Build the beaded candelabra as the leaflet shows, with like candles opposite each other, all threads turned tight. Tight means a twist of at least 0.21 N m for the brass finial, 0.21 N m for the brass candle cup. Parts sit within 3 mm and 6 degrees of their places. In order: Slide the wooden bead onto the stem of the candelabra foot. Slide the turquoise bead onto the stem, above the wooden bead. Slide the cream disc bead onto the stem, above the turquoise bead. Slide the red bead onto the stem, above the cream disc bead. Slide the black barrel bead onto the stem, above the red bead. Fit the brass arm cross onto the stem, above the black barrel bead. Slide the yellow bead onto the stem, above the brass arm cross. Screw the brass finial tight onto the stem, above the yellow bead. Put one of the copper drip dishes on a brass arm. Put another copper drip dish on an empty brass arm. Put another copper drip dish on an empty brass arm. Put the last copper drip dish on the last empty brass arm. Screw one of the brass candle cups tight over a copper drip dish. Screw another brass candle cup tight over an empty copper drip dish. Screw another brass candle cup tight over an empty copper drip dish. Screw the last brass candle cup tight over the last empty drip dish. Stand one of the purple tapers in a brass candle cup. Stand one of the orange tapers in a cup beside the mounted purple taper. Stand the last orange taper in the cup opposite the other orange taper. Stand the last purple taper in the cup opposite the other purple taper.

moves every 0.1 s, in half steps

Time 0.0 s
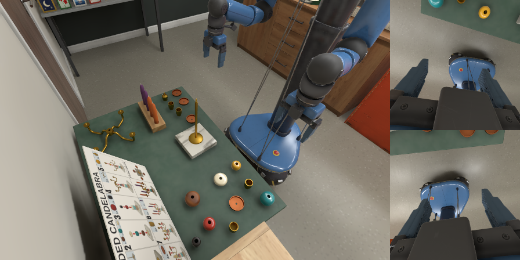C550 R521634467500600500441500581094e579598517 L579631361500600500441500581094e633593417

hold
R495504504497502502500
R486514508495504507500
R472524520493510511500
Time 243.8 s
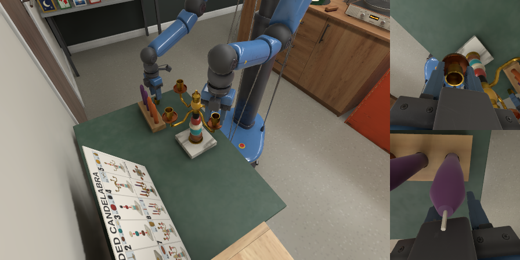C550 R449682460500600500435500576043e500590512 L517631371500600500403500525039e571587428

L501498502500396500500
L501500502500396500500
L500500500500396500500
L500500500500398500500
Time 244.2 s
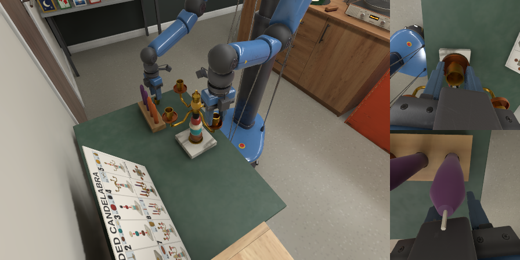C550 R449682460500600500435500576043e500590512 L517631371500600500415500448039e571587428

L500498500500398500500
L500500500500396500500
L500500500500396500500
L500500500500396500500
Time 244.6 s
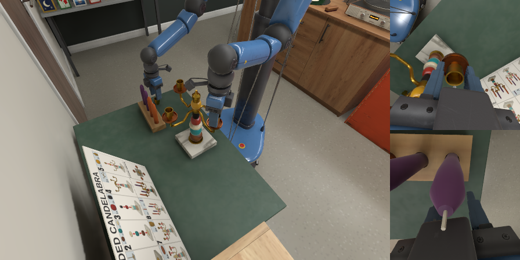C550 R449682460500600500435500576043e500590512 L517631371500600500476500403039e571587428

L500498500500396500500
L501498502500400500480
L501498502500418500500
L500500500500444500500
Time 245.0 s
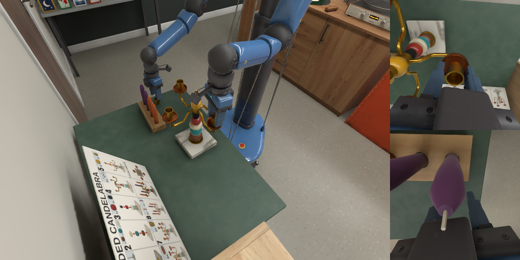C550 R449682460500600500435500576043e500590512 L517631371500600500547500411039e571587428

L500500500500486500500
L500500500500530500500
L500500500500568500500
L500500500500592500500
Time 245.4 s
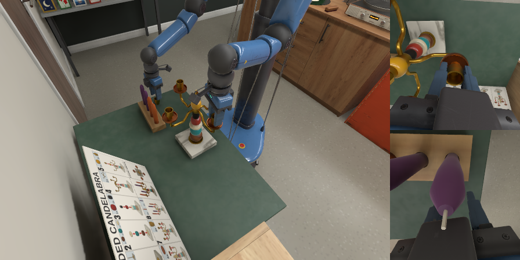C550 R449682460500600500435500576043e500590512 L517631371500600500532500405029e571587428

L500500500500602500500
L500500500500604500500
L500500500500604500500
L500500500500604500500
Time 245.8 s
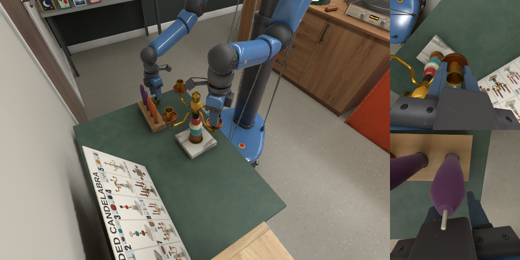C550 R449682460500600500435500576043e500590512 L517631371500600500455500410029e571587428

L500500500500602500500
L500500500500602500500
L500500500500604500500
L500500500501604502500
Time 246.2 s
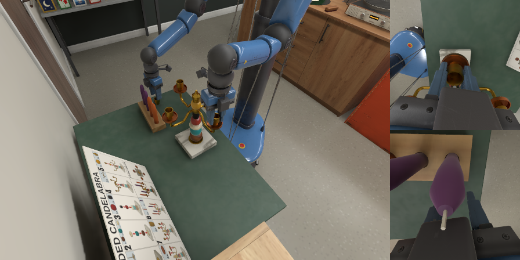C550 R449682460500600500435500576043e500590512 L517631371500600500405500468029e571587428

L500500500501604502500
L501500502500604500500
L501500502500604500500
L501500502501602502500
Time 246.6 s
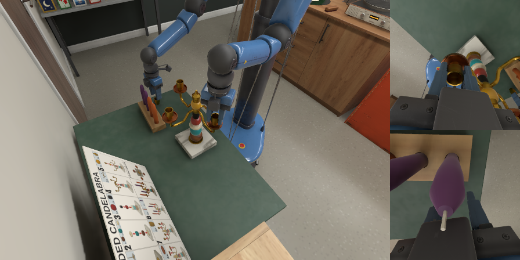C550 R449682460500600500435500576043e500590512 L517631371500600500411500545029e571587428

L501500502501602502500
L500500500500604500500
L500500500500604500500
L500500500501604502500
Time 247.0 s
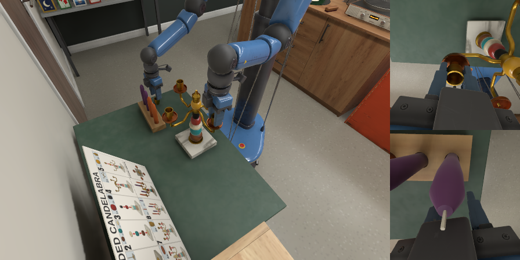C550 R449682460500600500435500576043e500590512 L517631371500600500469500595029e571587428

L501500502500604500500
L501500502500604500500
L500500500501604502500
L500500500500604500500
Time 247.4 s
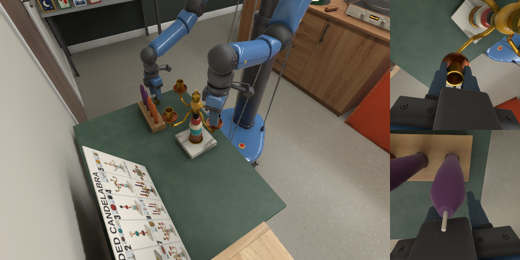C550 R449682460500600500435500576043e500590512 L517631371500600500546500589029e571587428

L500500500500602500500
L500500500500602500500
L500500500500604500500
L500500500500604500500
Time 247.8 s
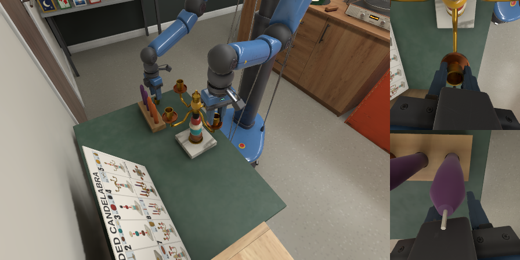C550 R449682460500600500435500576043e500590512 L517631371500600500595500531029e571587428

L500500500500604500500
L500500500500600500500
L500500500500582500500
L500500500500560500500
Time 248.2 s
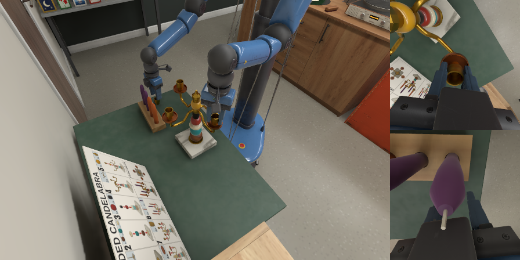C550 R449682460500600500435500576043e500590512 L517631371500600500592500461029e571587428

L500500500500534500500
hold
hold
L500500500500480500510
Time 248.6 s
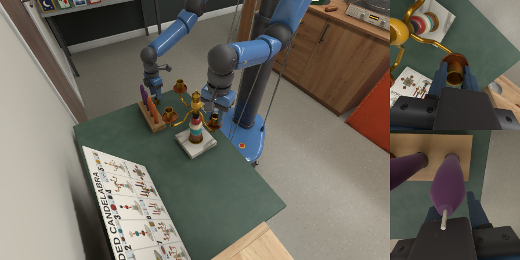C550 R449682460500600500435500576043e500590512 L517631371500600500585500447029e571587428

L500500500500458500500
L500500500500430500500
L500500500500408500500
L500500500500398500500
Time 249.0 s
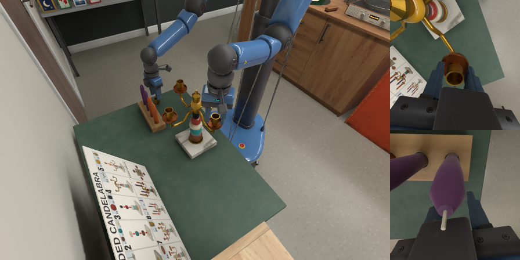C550 R449682460500600500435500576043e500590512 L517631371500600500600500494039e571587428

L501498502500396500500
L501498502500398500500
L500500500500398500500
L500500500500396500500
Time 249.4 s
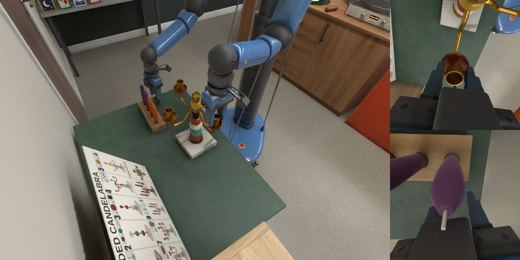C550 R449682460500600500435500576043e500590512 L517631371500600500575500566039e571587428

L500498500500396500500
L500500500500396500500
L500500500500398500500
L501500502500398500500
